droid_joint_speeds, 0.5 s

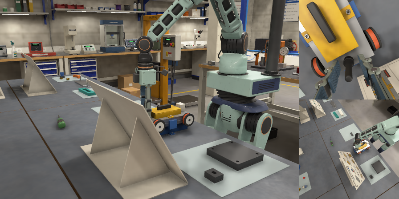R joints -25 44 -40 107 40 44 158, 505 -42 101, 0 0 -100, 24 97 0, 44. Torso joints 441. Base. Camera 1074 887 442, -52 -82 -26, -84 54 0

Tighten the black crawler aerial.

[-0.19, -0.29, -0.26, -0.09, -0.28, 0.35, 0.21, 0.68, 0.000, 0.000, 0.000, 0.000]
